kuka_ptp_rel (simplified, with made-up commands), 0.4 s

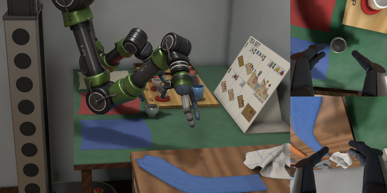R joints 31 12 125 -40 -100 -119, 448 -526 162, 28 -20 -94, 28 95 -12, 50, tips 0 -34 145, 12 33 147, -12 33 147. L joints -59 12 113 -37 -103 -129, 369 -129 87, 0 0 -100, 99 14 0, 67, tips 0 43 145, 12 -42 147, -12 -41 146. Torso joints 521. Base. Camera 159 -1870 763, 10 93 -36, 100 -10 2

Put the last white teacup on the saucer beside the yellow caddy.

R: GRIP(49.7)
L: PTP_REL {A1 -0.03, A2 -1.35, A3 -1.45, A4 0.46, A5 2.29, A6 1.56}
L: GRIP(67.4)
